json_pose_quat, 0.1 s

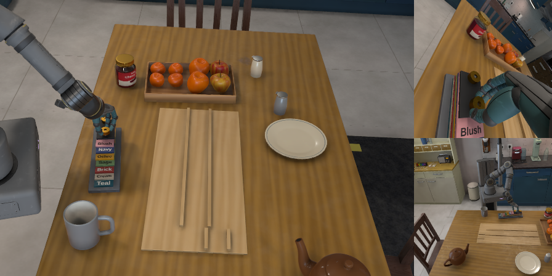R 357 220 71, 0 0 -100, 72 69 0, 19, tips 14 23 104, 20 54 105, 5 55 105. Base. Camera 292 -963 1027, 23 73 -64, 96 -26 5
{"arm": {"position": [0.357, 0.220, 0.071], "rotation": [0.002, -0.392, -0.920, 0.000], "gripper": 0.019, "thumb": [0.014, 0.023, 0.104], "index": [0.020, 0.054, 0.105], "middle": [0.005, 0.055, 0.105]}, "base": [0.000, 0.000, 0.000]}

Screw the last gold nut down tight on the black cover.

{"arm": {"position": [0.355, 0.220, 0.071], "rotation": [0.001, -0.644, -0.765, 0.000], "gripper": 0.004, "thumb": [0.016, 0.040, 0.099], "index": [0.019, 0.045, 0.102], "middle": [0.005, 0.047, 0.102]}}
